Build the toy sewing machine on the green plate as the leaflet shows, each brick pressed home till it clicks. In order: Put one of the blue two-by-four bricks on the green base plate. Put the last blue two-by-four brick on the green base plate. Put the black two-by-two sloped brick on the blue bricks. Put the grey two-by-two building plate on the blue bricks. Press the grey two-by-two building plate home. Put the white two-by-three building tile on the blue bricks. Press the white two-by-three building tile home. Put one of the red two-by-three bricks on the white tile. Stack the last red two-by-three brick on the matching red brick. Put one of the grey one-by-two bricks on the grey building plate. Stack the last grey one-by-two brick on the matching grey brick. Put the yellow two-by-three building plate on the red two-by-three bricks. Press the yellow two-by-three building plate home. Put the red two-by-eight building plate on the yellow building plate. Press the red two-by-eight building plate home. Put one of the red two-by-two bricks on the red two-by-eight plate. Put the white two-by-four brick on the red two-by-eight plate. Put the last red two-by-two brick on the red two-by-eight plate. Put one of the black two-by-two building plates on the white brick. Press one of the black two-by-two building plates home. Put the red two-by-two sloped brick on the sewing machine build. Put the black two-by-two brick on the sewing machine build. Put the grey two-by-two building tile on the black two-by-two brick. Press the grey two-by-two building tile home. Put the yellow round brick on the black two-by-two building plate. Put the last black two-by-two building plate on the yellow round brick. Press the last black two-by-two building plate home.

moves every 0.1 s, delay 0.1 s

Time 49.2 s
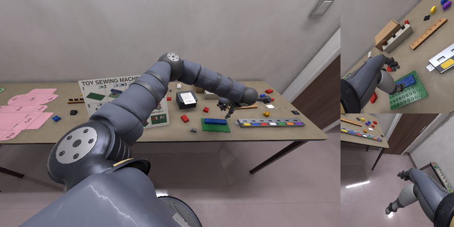C546 R639556203500600500573500568096t515488623i521606624m504606625r487607622l472604602e575514121 L580608360501600501494501400047t515484624i523422625m506422625r490460565l478460559e501539345 E546546

L509457509500497500500l501501501
L509459509499498500500
L508466507499498500500
L505474505e507486494
L503485503e504490496
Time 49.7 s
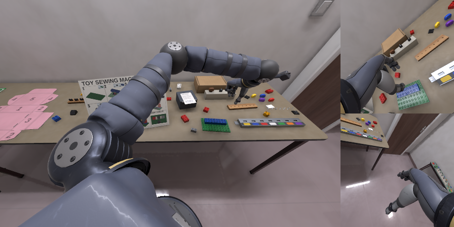C546 R639556203500600500573500568096t515488623i521606624m504606625r487607622l472604602e575514121 L585588364500600500499500400047t515484624i523422625m506422625r490460566l479461560e504531342 E546546

Le501498499
hold
hold
hold
hold
B501500502
